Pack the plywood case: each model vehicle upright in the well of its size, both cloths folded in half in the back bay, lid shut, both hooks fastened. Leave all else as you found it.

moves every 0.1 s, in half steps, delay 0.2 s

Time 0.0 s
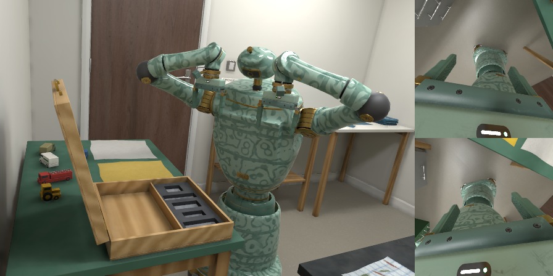C515 R506560559500600501413500549110e442529578 L565559509499600500414499550110e628526482

hold
R502492501e501488508 L502492501
R502478504499500502500e503464524 L502478504e505476510
R503460505e507444535 L503460505499500502500e508460515
R503448505e508434539 L503448505e508448521
R503444503e510436538 L503444503e508444521
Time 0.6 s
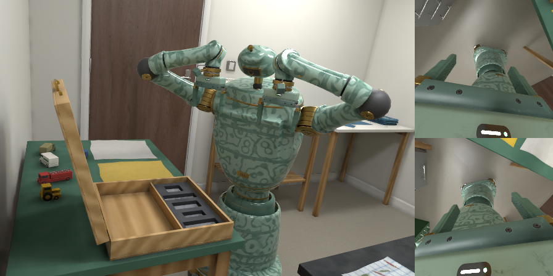C515 R506557559499600500413499549110e442526580 L565556510499600500414499550110e629524483

R500448500e509442532 L500450500e507446519
R498456499e507450528 L498458499e505450518
R498470499e504460522 L497470497e505460512
R498486496501500498500e501476514 L498486496e502478507
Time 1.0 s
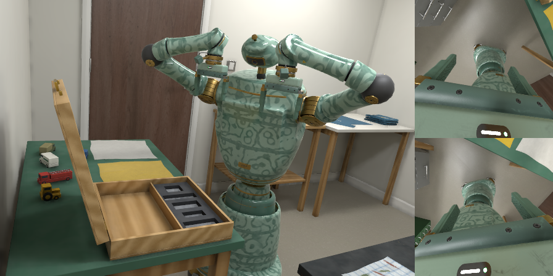C515 R507545559500600500413500549110e444512587 L566544510499600500414499551110e631513487

L500498497501500498500e500490503
hold
hold
hold
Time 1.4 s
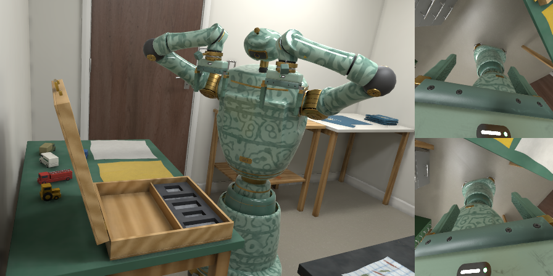C515 R506543559500600501413500549110e445507590 L565542509500600501414499550110e632507489

R480504501496500502466 L503516487499500502460
R457512497496502502500 L505540470499498502460
R433520494495502503500 L507560453500498500460
R420522494493502505500 L509572444498498499474
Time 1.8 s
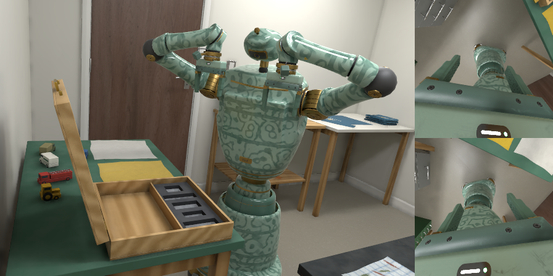C515 R504544558500600499413500549078e444507592 L566545507499600500414499550080e632508489

R412524494493504505500 L510578440
R409524492492504506500 L510580437
R407526490492504506500 L511582435500498500500
R407526490492504506500 L511582435
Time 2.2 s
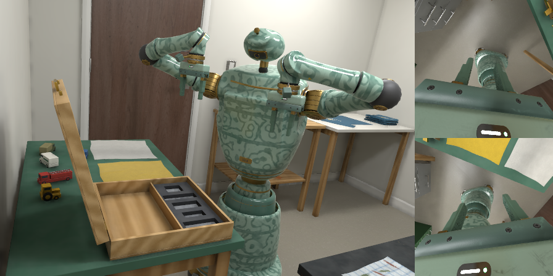C515 R487549557498600495414500551076e438512605 L567560495500600500413500549044e637516487

R413524493492504506500 L510576440497498500500
R419520495493504505500 L509570444497498500500
R439516497495502503500 L507554456
R460510497495502503500 L505538470
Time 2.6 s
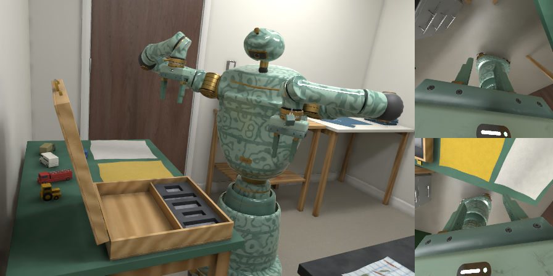C515 R468555556494599490416500554076e435519619 L569577482500600500412500548044e641525486

R479504497 L503520484499498502500
L501504496
hold
hold
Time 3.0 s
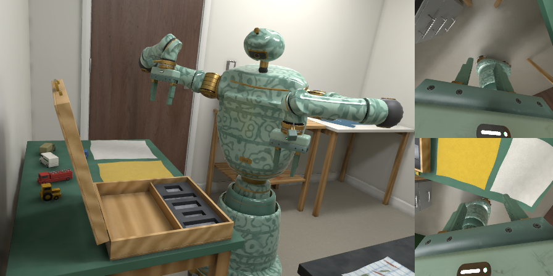C515 R460557555493599488416501554076e434522624 L570584476499600500412500547044e642530485

hold
hold
R502498501
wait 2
R502498501 L502498501
B502500500
B505501501
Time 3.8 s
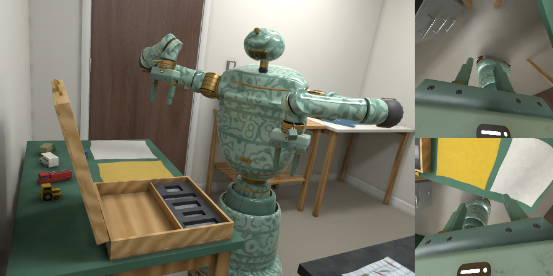C515 R460557555492599487416500555076e434522624 L570584476499600499412500547044e642530485

B508501502
B511501502
B513502502
L499498502 B515502503
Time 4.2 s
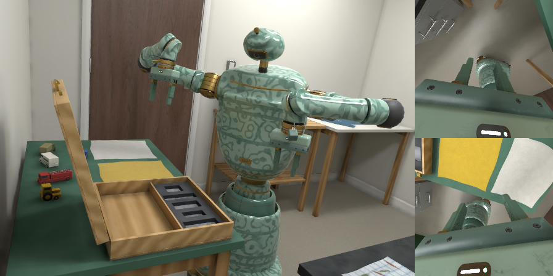C515 R460556552492599487416500554076e433522622 L569584474499600499411500546044e642530484

B518503504
B520503504
B521503503
B522503504
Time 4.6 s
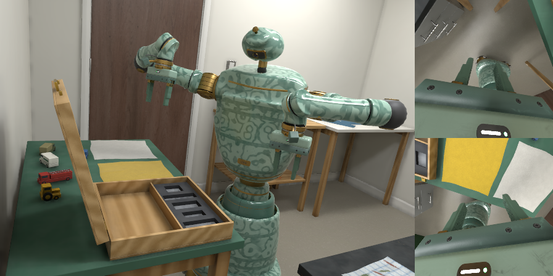C515 R458556545492599487415500553076e431522615 L568584467499600499411500546044e640530478

B523503505
B524503505
B525503504
B526504504
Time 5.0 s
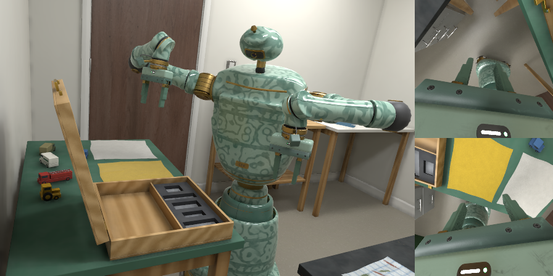C515 R455556534493599487415500552076e427522604 L566584458499600499410500544044e638530470

B526504505
B526504505
B525503505
B524503504
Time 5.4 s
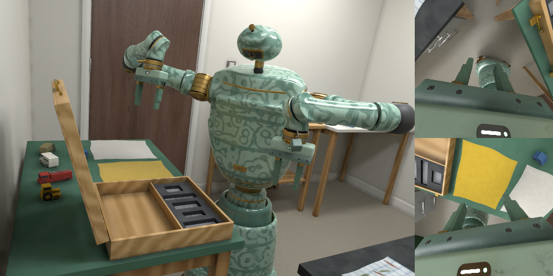C515 R452556522493599487414500551076e423522592 L564584448499600499410500543044e636530461

B523503504
B522503504
B520503504
B518503504
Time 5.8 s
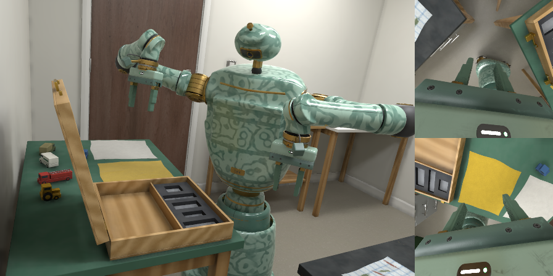C515 R449556511493599487413500550076e420522580 L562584438499600499409500542044e634530452

B515502503
B513501502
B511501502
B509501502
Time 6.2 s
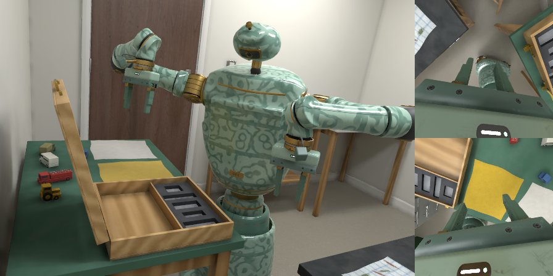C515 R447557503493599487413500549076e417522571 L561584431499600499409500541044e633530445

B506501501
hold
hold
hold
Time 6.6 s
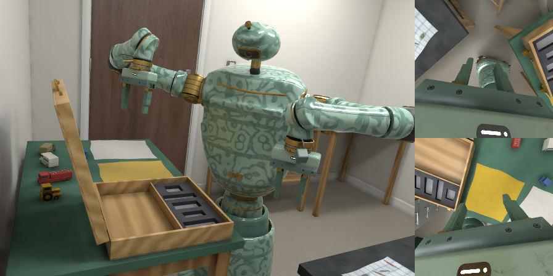C515 R446557499493599487413500549076e416522567 L561584428499600499409500541044e632530442

R478518504500516500478
R452540509500534500500
R434554511500548500500
R427560513499554502500
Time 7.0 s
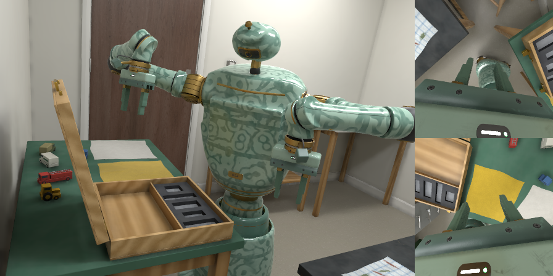C515 R443559500492599488417500556054e415523568 L561584428499600499409499541044e632530442

R427562513499554502500
R424562513499554502500
R423560515499556502500
R426558515499556502500
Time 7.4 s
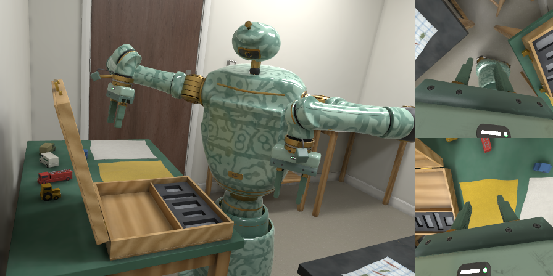C515 R428572503488599491444500583054e415530575 L561584428499600499409500541044e632530442

R423556515500556500500
R420548515500554500500
R415542516499554502500
R415536516499554502500
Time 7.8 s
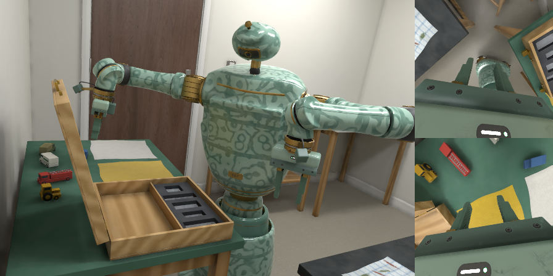C515 R412585506485599497481500598054e415535579 L561584428499600499409500541044e632530442

R413528517499556502500
R409522516500556503500
R409518516502554501500
R409516516500554500500
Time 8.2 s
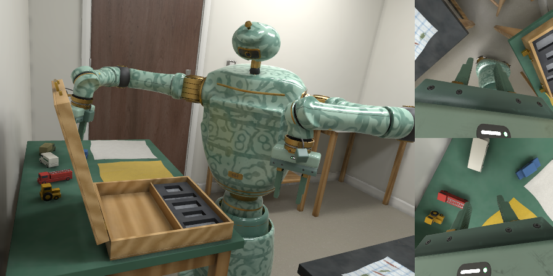C515 R393592510484599504522500598054e415537580 L561584428499600499409500541044e632530442

R413516514499554502500
R424520513499548502500
R451532507499530502500
R475538502
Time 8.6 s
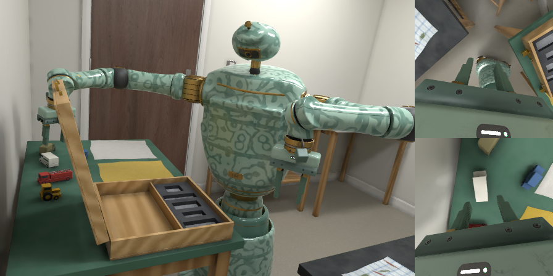C515 R374596514487599510558499581054e414538574 L561584428499600499409500541044e632530442

R490526499
hold
hold
hold
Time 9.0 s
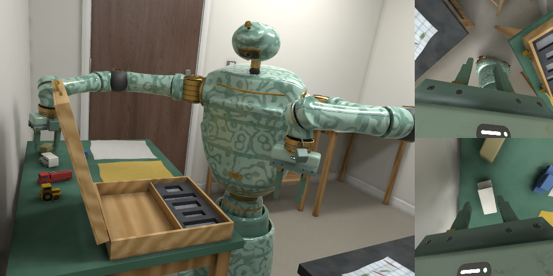C515 R369603515487599511565500576054e414540570 L561584428499600499409500541044e632530442

hold
hold
R502520507500500500497
R504542514500498500496
R502552513500498500497e500508506
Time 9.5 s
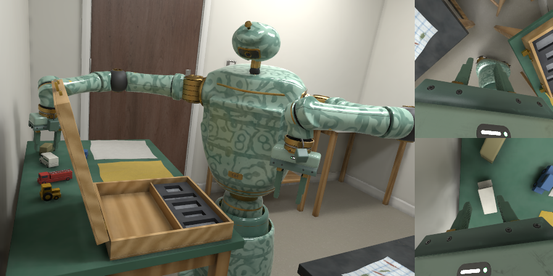C515 R369603515487599511565500576054e414540570 L561584428499600499409500541044e632530442

R500548506
R500526500
hold
R502500501
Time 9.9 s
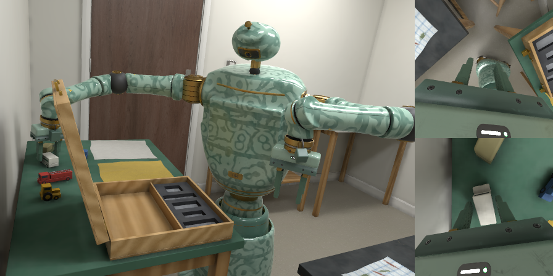C515 R369613517487599511564500576048e414542571 L561584428499600499409500541044e632530442

hold
R502500501500500500497
R500498500500500500496
hold
R500498500500500500497
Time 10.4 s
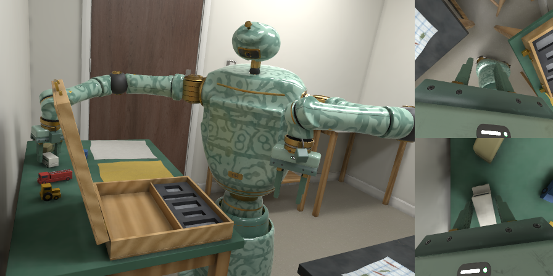C515 R369614517487599511564500577046e414543571 L561584428499600499409500541044e632530442

hold
R502498501500500500497
hold
R502498501500500500497
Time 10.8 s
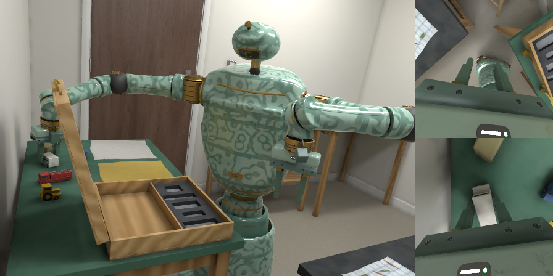C515 R369614517487599511564500577041e414543570 L561584428499600499409500541044e632530442

hold
R500500500500500500497
hold
hold
hold
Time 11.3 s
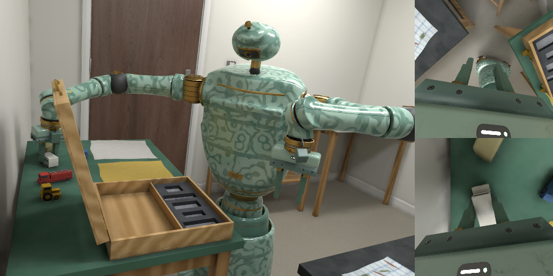C515 R369614517487599511564500577034e414543570 L561584428499600499409500541044e632530442

hold
R500470500500498500500
R504438498500494500500
R524422491499486502500
R546426481500478500500
R572450467500474500500
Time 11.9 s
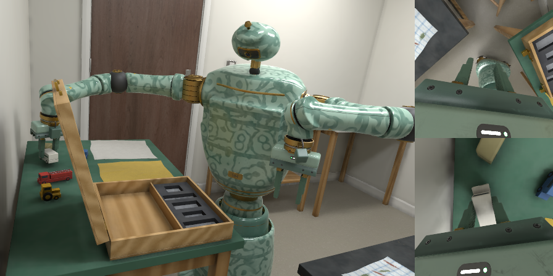C515 R370608516487599511563500578034e414541571 L561584428499600499409500541044e632530442

R591472457502474501500
R599484454502476501500
R600486452501476498500
R602486451500476497500
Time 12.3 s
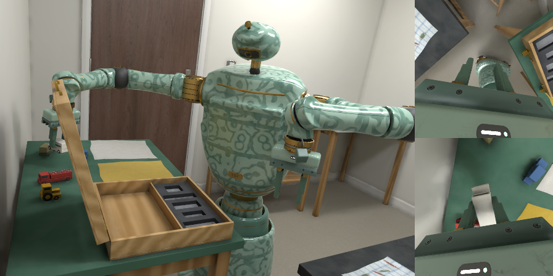C515 R383597510484598508548501588034e414538574 L561584428499600499409500541044e632530442

R602486451498476499500
R604486451500474500500
R603488452500474500500
R602490451501476498500
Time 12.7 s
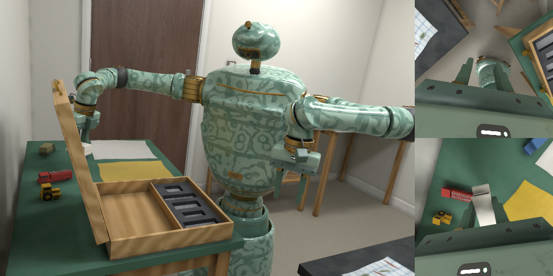C515 R404594499483598505532500595034e414537569 L561584428499600499409500541044e632530442

R602492451501476498500
R602492451500476500500
R603492452498476499500
R603494452498476499500
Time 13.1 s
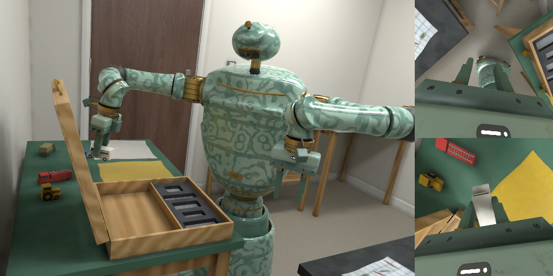C515 R426592488482598503514500599034e414536556 L561584428499600499409500541044e632530442

R602496454500476500500
R602498454500476500500
R602498451500476497500
R602498451500476497500
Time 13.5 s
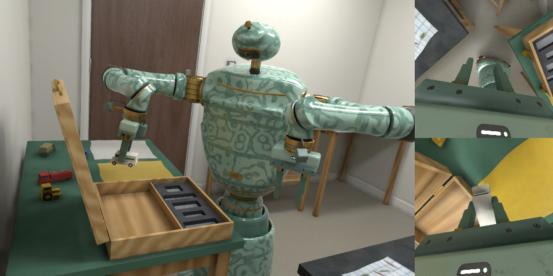C515 R447591478482598499496500600034e419534539 L561584428499600499409500541044e632530442

R603500452500474500500
R603500452500474500500
R603500452498476499500
R600504452498476499500
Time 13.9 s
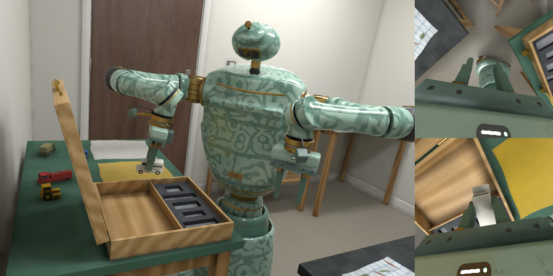C515 R469591467483598497479499598034e428534521 L561584428499600499409500541044e632530442

R595510456498476499500
R573524465498480499500
R548538476498488499500
R525548487498494499500
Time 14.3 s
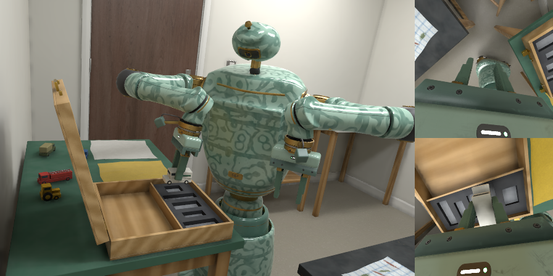C515 R490592457484598494461499592034e443533506 L561584428499600499409500541044e632530442

R511546494
R504528498
hold
hold
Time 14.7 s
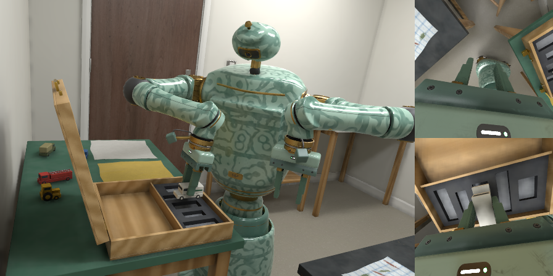C515 R497601453485599492456500590034e449539501 L561584428499600499409500541044e632530442

R499500502
hold
hold
hold
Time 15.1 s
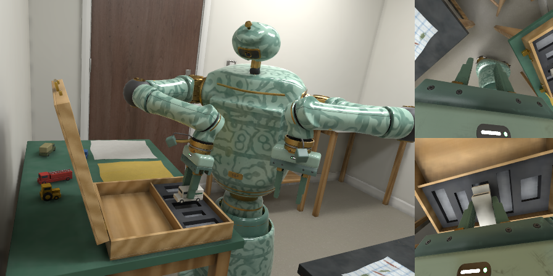C515 R497602453485599492456500590034e449540501 L561584428499600499409500541044e632530442

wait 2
R500504500504500495500
R500510497506498490500
R500516497509498487500
R498516499506500487500
R496512499504500493500
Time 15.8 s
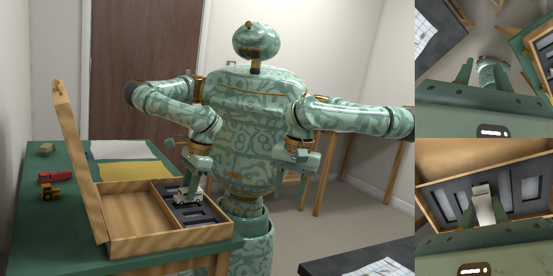C515 R497604453488599494455500589034e448541502 L561584428499600499409500541044e632530442

R494506498
R496506499496500507500
R500508500492500515500e507502495
R502508501492500515500
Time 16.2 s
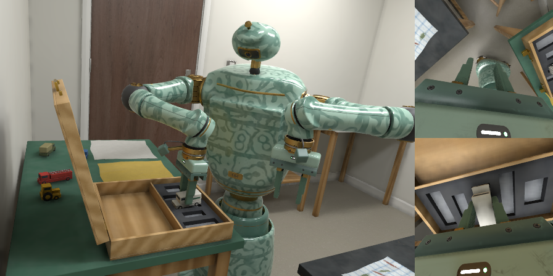C515 R496606452494600498455499589034e447544502 L561584428499600499409500541044e632530442

R502506501494500510500
R502502501
hold
hold
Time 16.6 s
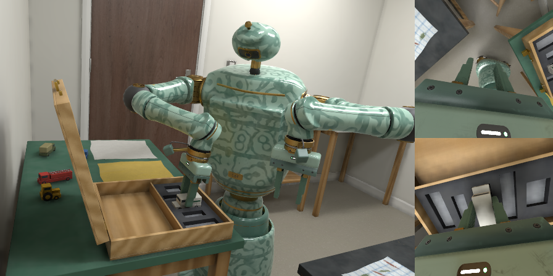C515 R497608452485599493455500589034e449544501 L561584428499600499409500541044e632530442

hold
R500498503500500503509
hold
R502498501500500500500
R500500500
